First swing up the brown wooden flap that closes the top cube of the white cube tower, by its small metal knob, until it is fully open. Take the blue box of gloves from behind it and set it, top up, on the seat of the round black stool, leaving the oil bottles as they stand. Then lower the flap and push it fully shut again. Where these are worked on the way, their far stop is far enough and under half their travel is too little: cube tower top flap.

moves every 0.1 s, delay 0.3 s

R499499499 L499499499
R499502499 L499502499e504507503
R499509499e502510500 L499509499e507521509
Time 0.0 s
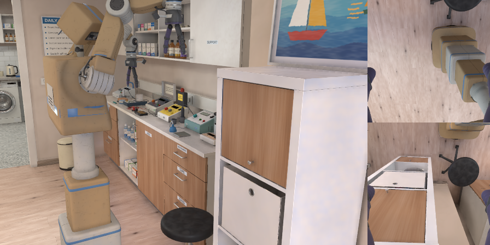C514 R493510578500600499453501588126t500426646i500574647e439471591 L429560727500600500547500412126t500575646i500426647e374484734

R499518499e502518500 L499517499e509533512
R498523499e502523500 L499522499e507534509
R498524498e502524501 L499523499e504529504
R498519498e502523501 L498519498e502522499
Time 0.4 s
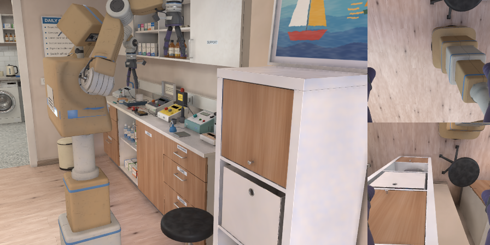C514 R493513578500600499453501588126t500426646i500574647e440473591 L429563727500600500547500412126t500575646i500426647e375487736

R499513498e502518501 L498513498e502515498
hold
hold
R499499499
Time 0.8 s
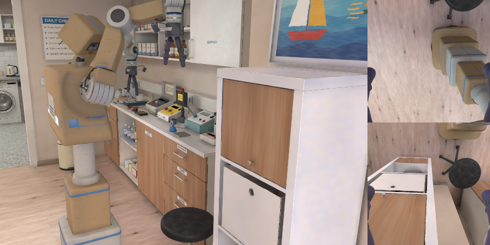C514 R493521578500600499453501588126t500426646i500574647e439482591 L429571727500600500547500412126t500575646i500426647e376499738

hold
hold
R502501488497499502500t500510500i500490500
R506504476494498505500t500512500i500488500
R512508462490497508500t500511500i500489500
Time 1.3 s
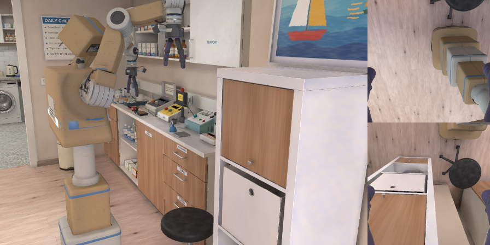C514 R493522578500600499453501588126t500426646i500574647e439484591 L429573727500600500547500412126t500575646i500426647e376501738

R516510453487496510500t500508499i500490499
R517509451485495511500t500506500i500489500
R515507454485495511500t500505500i500489500
R512504460485495511500t500506500i500488500
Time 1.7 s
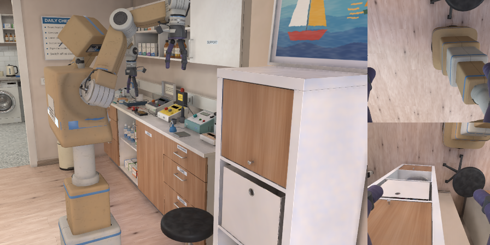C514 R495524570493599492450504587109t500437646i500562647e444485591 L429573727500600500547500412126t500575646i500426647e376501738

R510502464485494512500t500507500i500489500
R508502468485493512500t500508500i500489500
R508502469485493512500t500508500i500488500
R508502469485492511500t500508500i500488500
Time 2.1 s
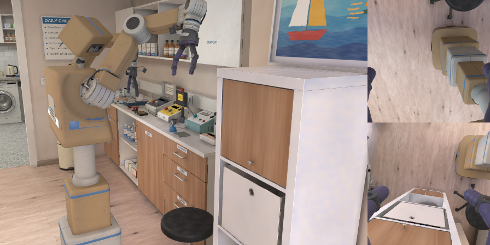C514 R502527551479593471443512581089t500444646i500550647e457491591 L429573726500600500547500412126t500575646i500426647e376501738

R507503469485491510500t500508500i500488500
R506505467485490509500t500508500i500488500
R507508465485489508500t500511500i500489500
R508512465486488505500t500512500i500494500
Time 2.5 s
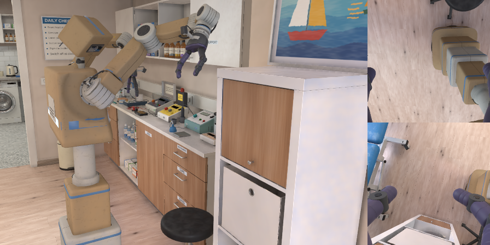C514 R505528539468582453435516574068t500453646i500538647e467499593 L429573727500600500547500412126t500575646i500426647e376501738

R510517465486487503500t500512500i500496500
R511522467486485499500t500505500
R513526468487484496500t500506498i500488496
R513528473489484492500t500505500i500499500
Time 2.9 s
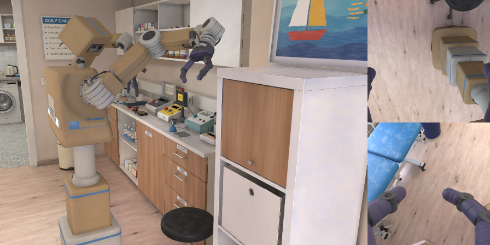C514 R509531523467565432421521558041t500467646i500524647e471504594 L429573727500600500547500412126t500575646i500426647e376501738

R513529477492484489500t500508498i500491497
R513528482494484487500t500502501i500505502
R513526486496485486500
R512523490498486485500
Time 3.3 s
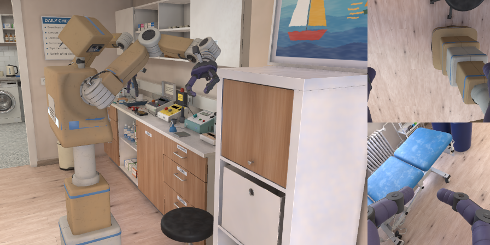C514 R515541510484552416413532536025t500475645i500517645e469502594 L429573727500600500547500412126t500575646i500426647e376501738

R511521494500487484500e497497499
R510520497502487483500e498498499
R510519500503488483500e500498497
R510519502504488483500e503502499
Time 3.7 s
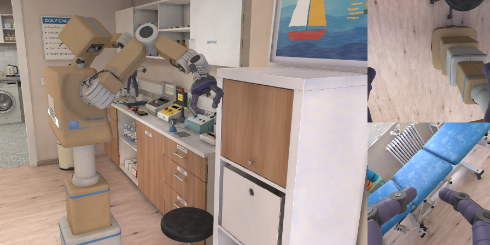C514 R522552503511547412415550516027t500477646i500520647e467498592 L429573726500600500547500412126t500575646i500426647e376501738

R510519503505489483500e507506500
R511519504506489484500e509508500
R511519506507489484500e512512501
R510519507507489485500
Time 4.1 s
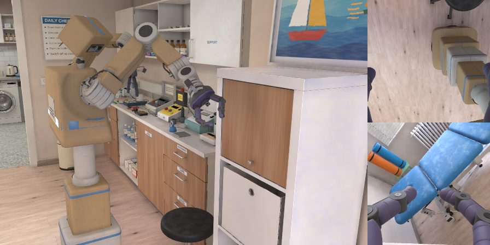C514 R526559502533544417425566505028t500477646i500521647e467498591 L429573727500600500547500412126t500575646i500426647e376501738

R509518508506488485500
R509517509506488485500e515509486
R508516510506488486500e516510485
R507515512507487486500
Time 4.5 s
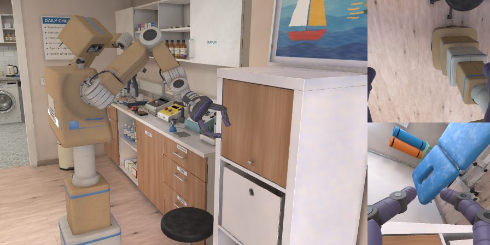C514 R533569505557540429443582501028t500477646i500521647e471502591 L429573727500600500547500412126t500575646i500426647e376501738

R506514513507486486500
R505514516508486487500
R505515518509487488500
R506517520511488489500
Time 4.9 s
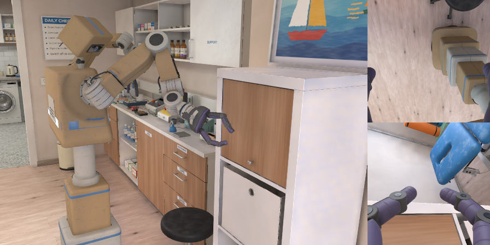C514 R537576510575533443460592500028t500477646i500521647e477506586 L429572726500600500547500412126t500575646i500426647e376501738

R506519522513488491500
R507520523515490494500
R507522525517491496500
R508524528519493499500
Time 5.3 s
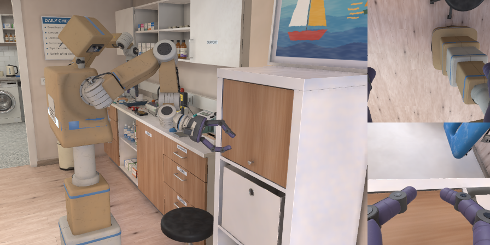C514 R540583518589525462476597507028t500477646i500521647e485515581 L429573726500600500547500412126t500575646i500426647e376501738

R508524528519495502500
R509523528519497504500
R510521528518498506500
R511519527517500508500
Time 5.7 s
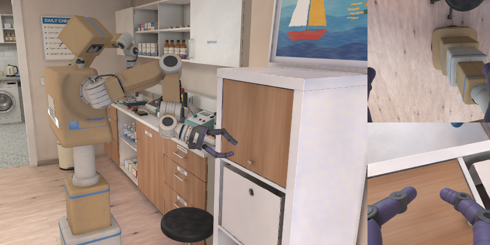C514 R544592528594526479480594527028t500477646i500521647e488529589 L429573726500600500547500412126t500575646i500426647e376501738

R513519528517501510500
R513516526517503511500
R513515525516503511500
R511512521513502510500
